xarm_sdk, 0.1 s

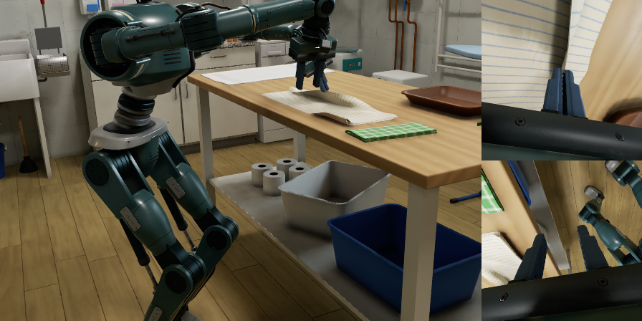R 516 -47 699, -19 20 -96, -71 -71 -1, 40. L 450 429 596, 28 28 -92, 64 66 40, 2. Camera 860 -1364 944, -36 88 -31, 93 37 -5
right.set_servo_cartesian([515.8, -47.3, 699.3, -179.4, 15.8, -45.0])
right.set_gripper_position(310)
left.set_servo_cartesian([449.8, 428.9, 596.0, 156.7, 0.3, 135.5])
left.set_gripper_position(15)

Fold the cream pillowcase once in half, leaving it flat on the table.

left.set_servo_cartesian([461.1, 438.5, 604.8, 163.4, 0.0, 135.5])
left.set_gripper_position(0)
